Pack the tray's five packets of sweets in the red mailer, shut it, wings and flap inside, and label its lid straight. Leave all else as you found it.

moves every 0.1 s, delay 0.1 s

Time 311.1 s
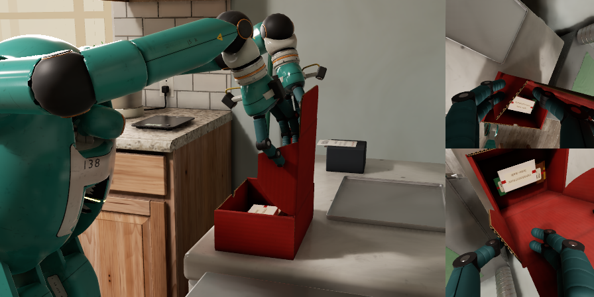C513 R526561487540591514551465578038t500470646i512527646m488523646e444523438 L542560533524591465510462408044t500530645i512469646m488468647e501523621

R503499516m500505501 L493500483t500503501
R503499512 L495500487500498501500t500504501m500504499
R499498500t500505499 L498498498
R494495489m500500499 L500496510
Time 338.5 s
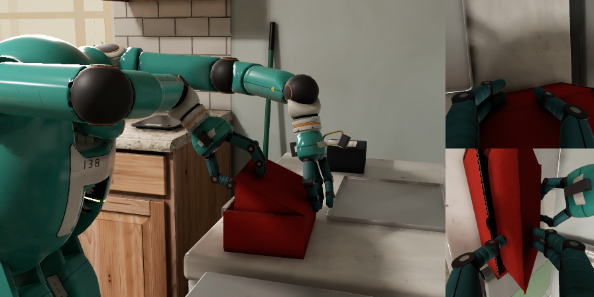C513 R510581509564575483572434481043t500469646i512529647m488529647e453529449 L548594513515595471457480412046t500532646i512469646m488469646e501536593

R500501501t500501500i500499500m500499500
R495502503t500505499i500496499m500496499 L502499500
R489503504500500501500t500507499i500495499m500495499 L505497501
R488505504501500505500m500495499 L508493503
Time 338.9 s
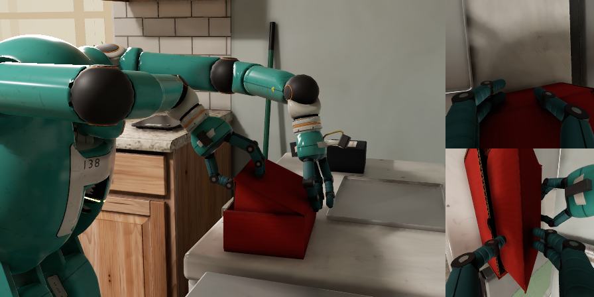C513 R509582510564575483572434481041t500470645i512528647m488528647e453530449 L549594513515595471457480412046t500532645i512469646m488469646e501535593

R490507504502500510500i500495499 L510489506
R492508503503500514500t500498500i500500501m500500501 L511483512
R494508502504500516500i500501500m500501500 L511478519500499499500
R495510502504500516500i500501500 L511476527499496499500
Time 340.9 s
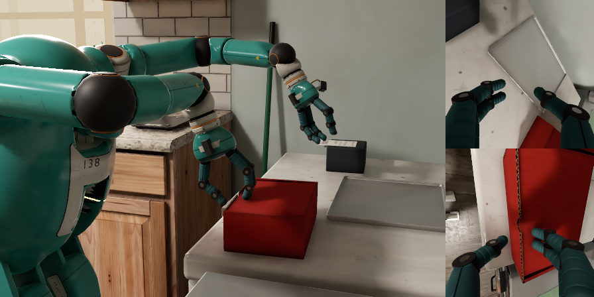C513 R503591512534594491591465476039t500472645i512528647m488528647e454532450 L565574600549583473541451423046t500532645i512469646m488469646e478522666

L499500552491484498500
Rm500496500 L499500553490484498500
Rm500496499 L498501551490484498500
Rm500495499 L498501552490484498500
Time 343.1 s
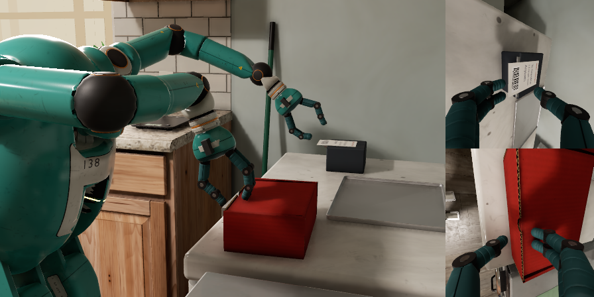C513 R502590512533594491591465476036t500472645i512525646m488524647e454530450 L567583653570569479566427479042t500530645i512471646m488471646e459517679

R511485488504512501500i500502500m500503500 L504516499t500495500i500505500m500504500
R514491484505515502500m500504500 L505516499499500500500t500495500i500504500m500504500
R516494481505517502500 L506514498t500495500i500504500m500504500
R516495480506518502500 L508510497t500495500i500504500m500504500e508506496
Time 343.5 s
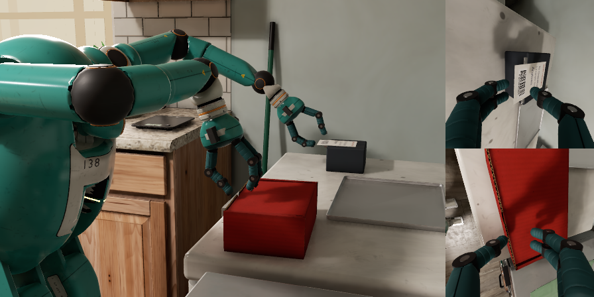C513 R507584506530595491585469458037t500472645i512526647m488526647e453529448 L569590652570569479566427480031t500524645i512476646m488476646e462521678

R516495480506518503500e498497497 L509505497t500495500i500504500m500504500
R516495480506518503500 L509502497t500495500i500504500m500504500
R516494481505518502500 L507500499t500495500i500504500m500504500
R515497481505518502500 Lt500495500i500504500m500504500
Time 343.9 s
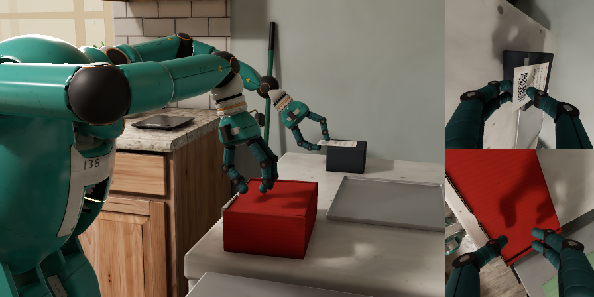C513 R514581498524597492572477434038t500472645i512527647m488527647e452528447 L573592651570568479565427480020t500518645i512481646m488480646e465523676

R516496481506517502500 Lt500496500i500504500m500504500
R516495480506517502500 Lt500496500i500504500m500504500
R516495480505518502500 Lt500496500i500504500m500504500
R516495481505518502500 L500501500t500496500i500504500m500504500
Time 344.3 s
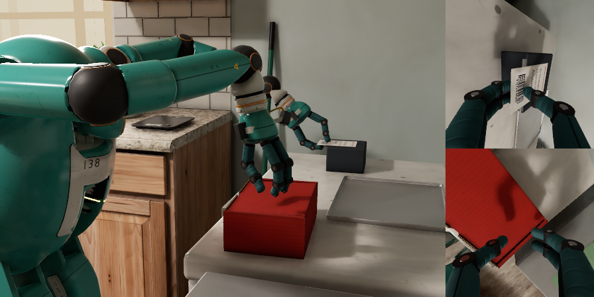C513 R521580489518598494552485416038t500472645i512527647m488527647e453528448 L573592651570568479565427480011t500513645i512485646m488485646e465523676

R515496481505517502500 Lt500496500i500504500m500504500
R514496482505516502500 Lt500501500i500504500m500504500
R513496485505514502500 Lt500501500i500505500m500504500
R509497490503510501500 Li500505500m500504500
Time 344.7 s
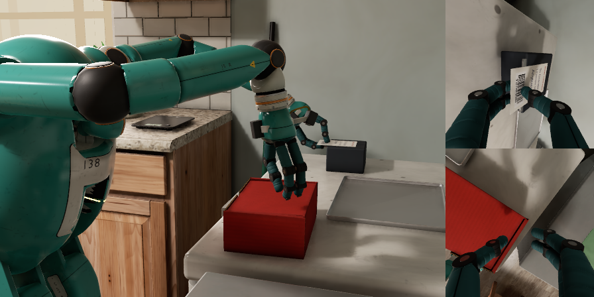C513 R527578481514599498530494405038t500472645i512527647m488527647e454528450 L573592651570568479565427480005t500511646i512489646m488489646e465523676

R505499493501506500500 Li500505500m500505500
R502500497 Li500505500m500505500
Lt500499500i500501500m500501500
R501500500500500500500 L501499499t500491496i500505497m500504497
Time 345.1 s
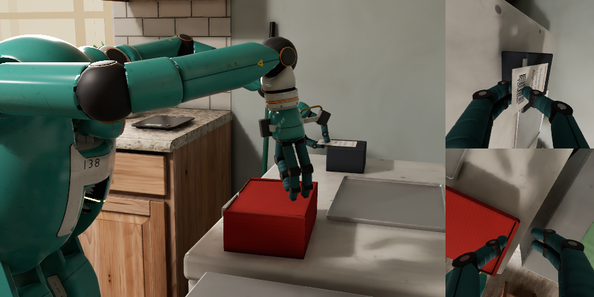C513 R529577479513599499523496403038t500472645i512527647m488527647e455528451 L573592651570568479565427480002t500512646i512494647m488493647e465523676

L502497499t500483492i500511494m500510495
L502496499t500479489i500515492m500514493
L502496499500500500500m500512494
L503494499i500514493m500512494
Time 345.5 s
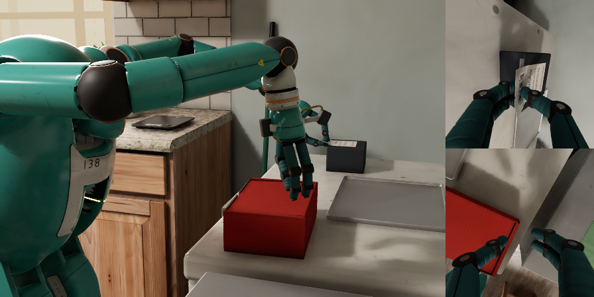C513 R529577479513599499523496403038t500472645i512527647m488527647e455528451 L574591651570569479566427480000t500508644i512495646m488495645e465523676

L504491499m500513494
L506486498t500484491i500515493m500514493
L507479498i500518492m500516492
L507466498t500487493i500519490m500518491
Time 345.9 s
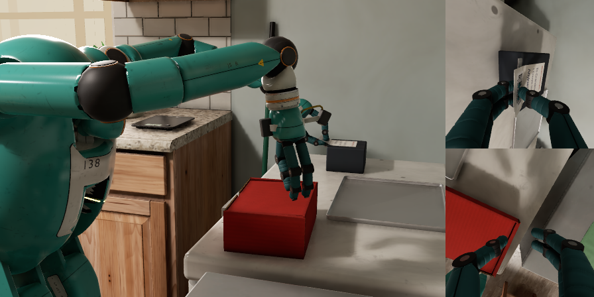C513 R529577479513599499523496403038t500472645i512527647m488527647e455528451 L575588650569569479566428480000t500505643i512493647m488492647e466522676

L503456497t500488494
L497448492t500490495i500522488m500518490
L492463483i500519490
L488477469
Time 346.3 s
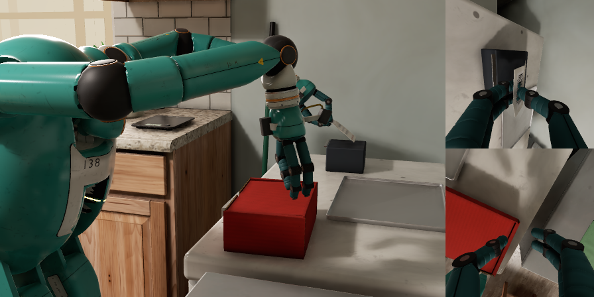C513 R529577479513599499523496403038t500472645i512527647m488527647e455528451 L576570647570568479565427480000t500504643i512494647m488493647e463516676

L483489457500499500500
L479496451
L477498450
L477499450
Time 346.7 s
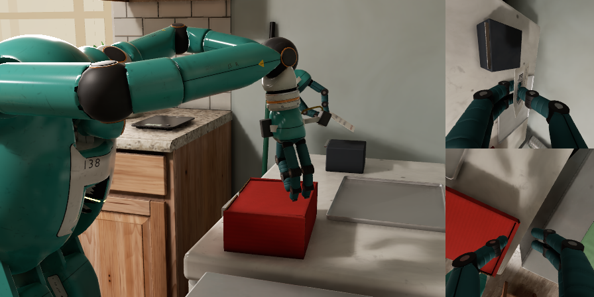C513 R529577479513599499523496403038t500472645i512527647m488527647e455528451 L568565629570568479565427481000t500504643i512494647m488493646e463514676

L478500450500499500500
L478500449e515504492
L478499449
L478499450
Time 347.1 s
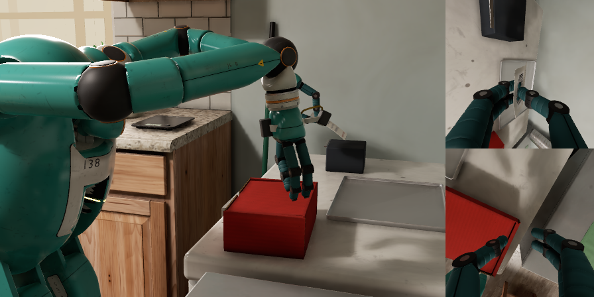C513 R529577479513599499523496403038t500472645i512527647m488527647e455528451 L559565607571568480565427481000t500504643i512494647m488493646e469517673

L478500450t500490495i500519489m500518490
L478500450
L478499450500499500500e529511474
L477499450e530510469
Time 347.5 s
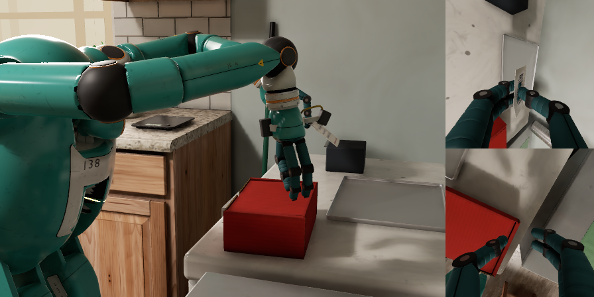C513 R529577479513599499523496403038t500472645i512527647m488527647e455528451 L550565585571568480565427481000t500505643i512494646m488493646e480522664

L477499449e531511463
L478500449e530511458
L479500451e527510456
L478499451500499500500t500490496e525508451
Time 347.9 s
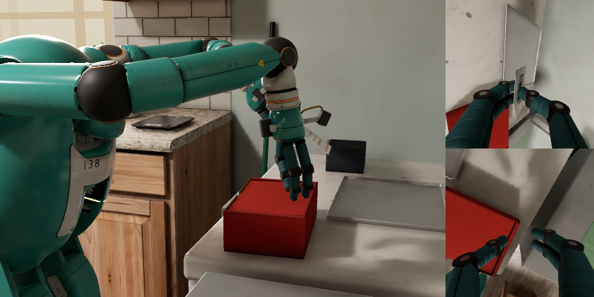C513 R529577479513599499523496403038t500472645i512527647m488527647e455528451 L540565563571568481565427482000t500505643i512494646m488493646e493526647

L477501449e523508447
L479500449e519506445
L481500450e514504445
L484503452
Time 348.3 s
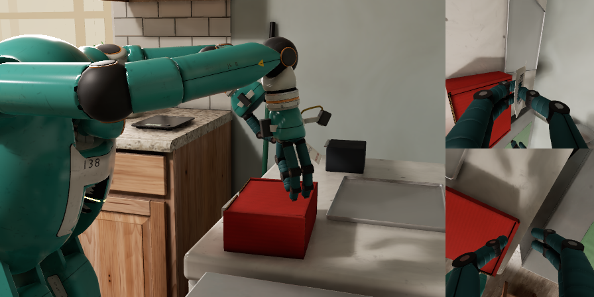C513 R529577479513599499523496403038t500472645i512527647m488527647e455528451 L531565541571568481566427483000t500505643i512494646m488493646e501529623

L486503452
L488504454
L491504459
L494503470t500491496i500519489m500519489
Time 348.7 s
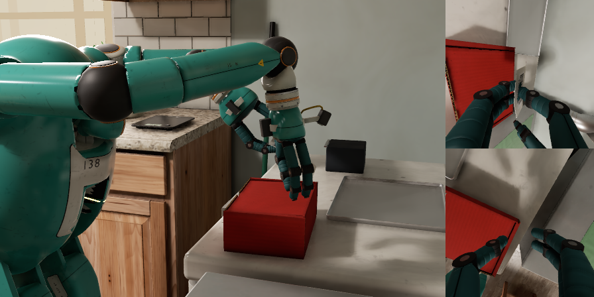C513 R529577479513599499523496403038t500472645i512527647m488527647e455528451 L526566521571568482566427483000t500505643i512494646m488493646e503531602

L496502483
L499501494
hold
L500500500
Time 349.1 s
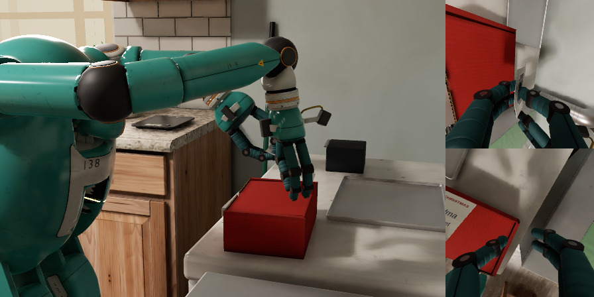C513 R529577479513599499523496403038t500472645i512527647m488527647e455528451 L524567515571568481566427483000t500505643i512495646m488494646e502531597

hold
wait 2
L500500501
Lt500491497
L500500501
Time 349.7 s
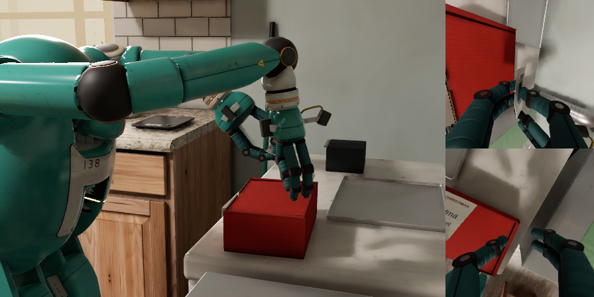C513 R529577479513599499523496403038t500472645i512527647m488527647e455528451 L524567515571568481566427483000t500505643i512495646m488494646e502532598

hold
hold
L497506499
L493513499
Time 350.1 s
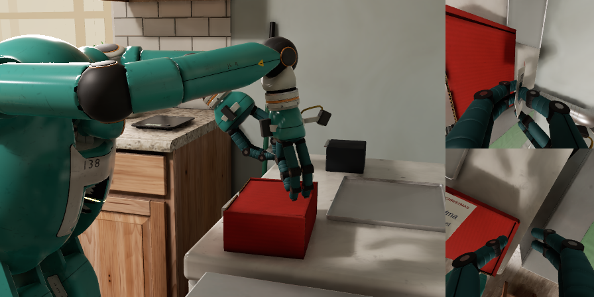C513 R529577479513599499523496403038t500472645i512527647m488527647e455528451 L524567515571568481566427483000t500506643i512495646m488494646e502532597

L490516500
R500500502 L489515502
R502500511 L488515502
R506501523e509496515 L488516503e499505499
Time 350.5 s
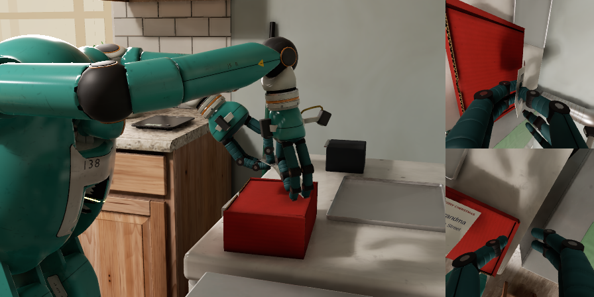C513 R529577480513599499523496403038t500472645i512527647m488527647e455528452 L520574515571568481566427483000t500506643i512495646m488494646e502536597

R509501536 L489517503e500499498
R511500545 L491516503e500495498
R511503548 L493514502e500499498
R510503546 L495511501i500519488m500519489e499502499
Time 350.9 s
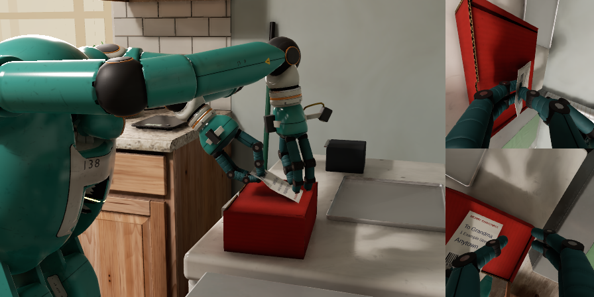C513 R533578496512599499523496403038t500472645i512527647m488527647e462527465 L515581516571568481566427483000t500506643i512495646m488494646e502536596

R503511537 L497508501e499504500
R497516527
R494517517
R495512510
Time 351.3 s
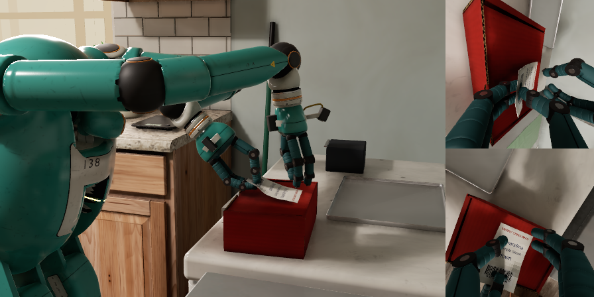C513 R534583510512599498522496403038t500472645i512527647m488527647e465530473 L514583516571568481566427483000t500506643i512495646m488494646e501537596

R497505504
R499502501
R500500500
hold
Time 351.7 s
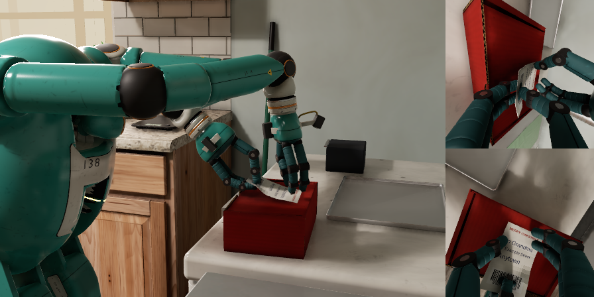C513 R533585512513599499522496403038t500472645i512527647m488527647e465531472 L514583516571568481566427483000t500506643i512495646m488494646e501537596

R500501500
R497505497
R495508494
R497506495 Li500519488m500520488
R499503498
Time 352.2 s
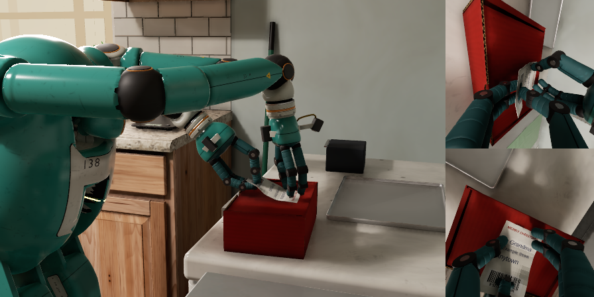C513 R532587511513599498523496403038t500472645i512527647m488527647e464532470 L514583516571568481566427483000t500506643i512495646m488494646e501537596

R500504500
R500505500
Rt500500501
hold
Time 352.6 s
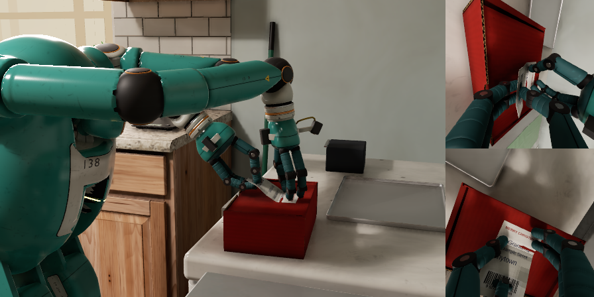C513 R532588511513599499523496403037t500473645i512527647m488527647e464533470 L514583517571568481566427483000t500506644i512495646m488495646e501537596

hold
R500505499 Lt500495498i500511494m500510494
R501507499t500498501 Lt500499500i500501500m500500501
Lt500502500i500498500m500498500
